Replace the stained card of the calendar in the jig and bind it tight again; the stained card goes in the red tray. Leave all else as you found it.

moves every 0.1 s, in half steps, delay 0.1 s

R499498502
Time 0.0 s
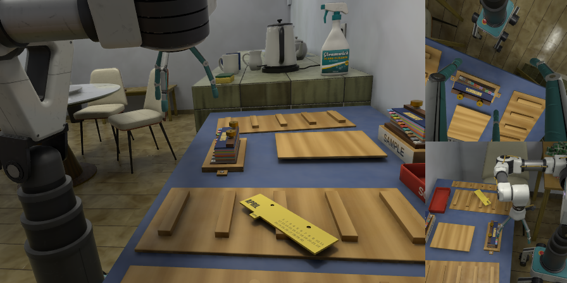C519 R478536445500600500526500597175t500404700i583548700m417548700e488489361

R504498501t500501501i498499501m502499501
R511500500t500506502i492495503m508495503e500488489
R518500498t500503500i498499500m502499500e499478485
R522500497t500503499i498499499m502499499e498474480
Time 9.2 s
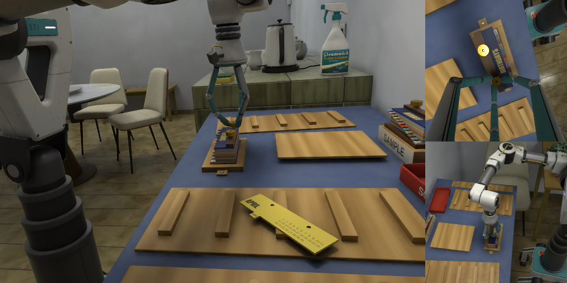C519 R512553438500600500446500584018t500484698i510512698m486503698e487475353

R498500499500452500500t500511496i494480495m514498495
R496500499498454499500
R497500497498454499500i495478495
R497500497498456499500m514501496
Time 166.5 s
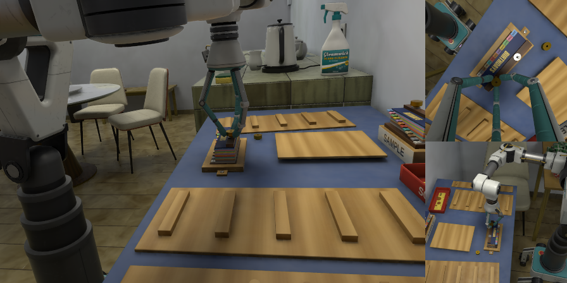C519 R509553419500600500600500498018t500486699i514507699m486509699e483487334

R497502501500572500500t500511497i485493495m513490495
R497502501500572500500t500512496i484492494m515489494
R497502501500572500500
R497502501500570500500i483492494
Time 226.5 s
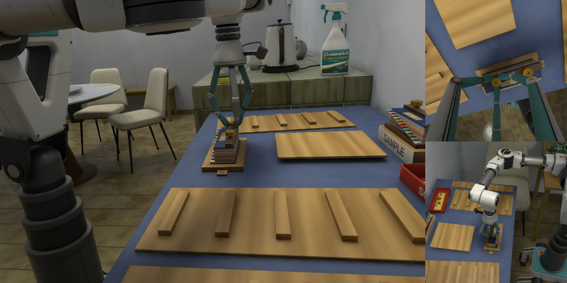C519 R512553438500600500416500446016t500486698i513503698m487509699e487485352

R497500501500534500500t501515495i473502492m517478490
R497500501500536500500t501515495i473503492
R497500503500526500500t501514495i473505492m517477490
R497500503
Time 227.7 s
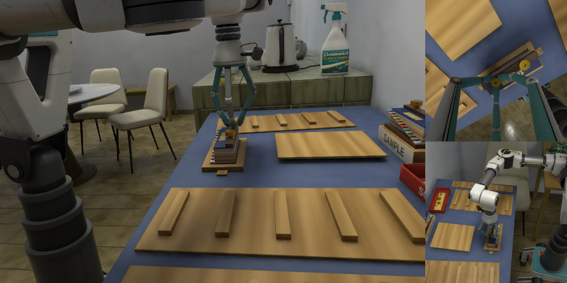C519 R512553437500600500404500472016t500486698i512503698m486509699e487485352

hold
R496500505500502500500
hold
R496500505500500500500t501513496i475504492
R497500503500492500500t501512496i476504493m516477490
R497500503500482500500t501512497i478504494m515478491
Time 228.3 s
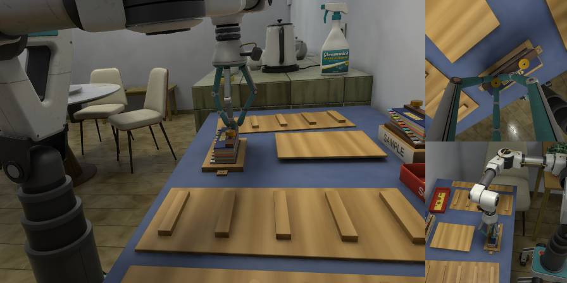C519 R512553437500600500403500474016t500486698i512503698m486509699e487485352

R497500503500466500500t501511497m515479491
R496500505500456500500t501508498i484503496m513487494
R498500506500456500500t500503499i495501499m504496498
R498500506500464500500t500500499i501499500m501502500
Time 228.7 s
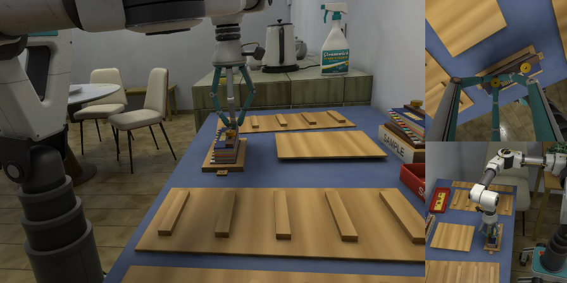C519 R512553437500600500409500458017t500485698i512505698m484507699e487485352

R496500505500470500500t500499500i502499500m500502500
R497498503500474500500t500499500i502500500m500502500
R497494503t500499500m498502500
R497488501500492500500t500499499i501501499
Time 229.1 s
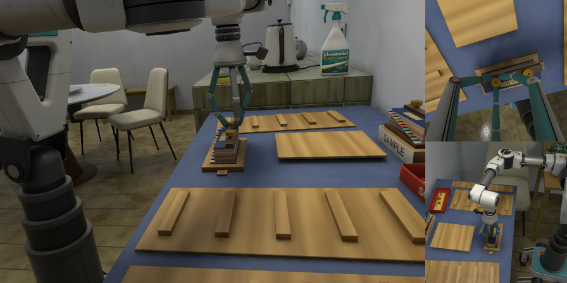C519 R512553437500600500420500441021t500483698i515505699m484509699e487485352

R499472502t500491500i508506500m493504500
R499456502t500494500i504504500m498501500
R499430502t500491501i507506501m495503500
R497412503i504504501
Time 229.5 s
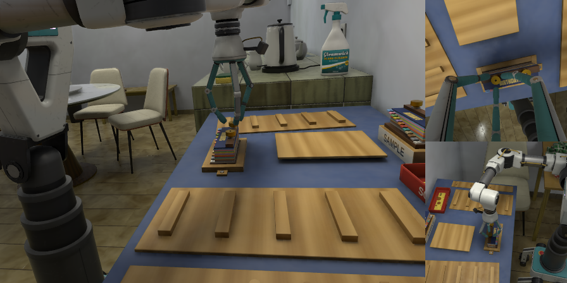C519 R512550437500600500422500438035t500476698i520509698m479512699e487483352

R499404504t500491501i508506501m492505500
R499414504t500497500i504503500m496502500
R499434502t500494500i507504500m493504500
R497454501i504503500
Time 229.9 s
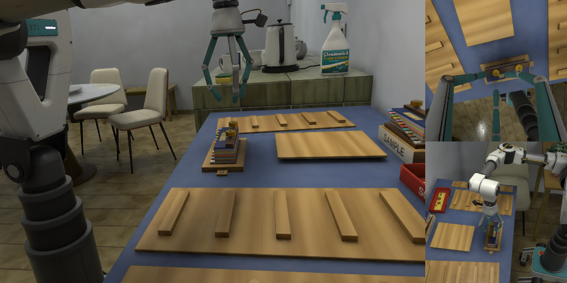C519 R512534438500600500422500438051t500467699i527515699m473516699e487475353

R497474501
Ri501501500
hold
hold
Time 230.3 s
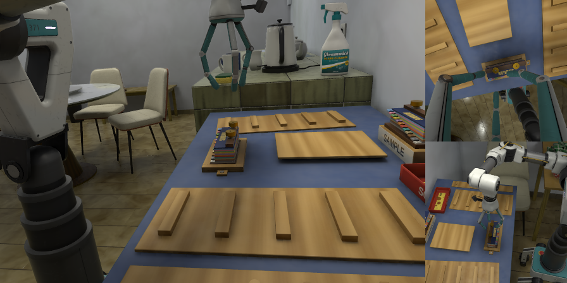C519 R512528437500600500422500438059t500464699i531518699m468518699e486471354

hold
hold
hold
hold
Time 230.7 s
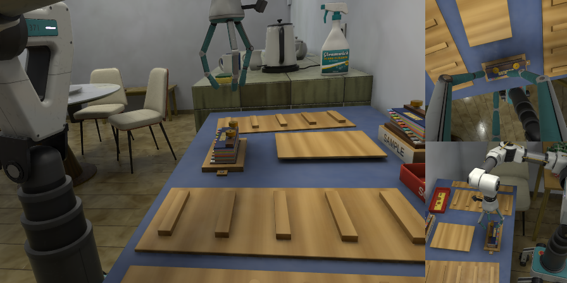C519 R512528437500600500422500438060t500464699i531518699m468518699e486471354

hold
hold
hold
hold
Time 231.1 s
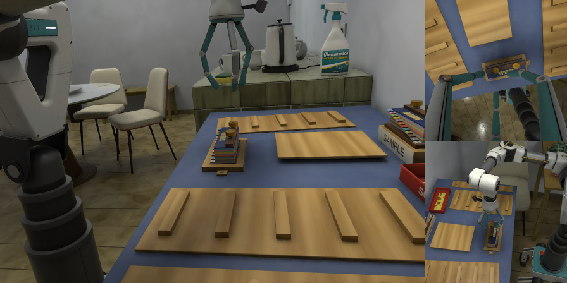C519 R512528437500600500422500438060t500464699i531518699m468518699e486471354

done
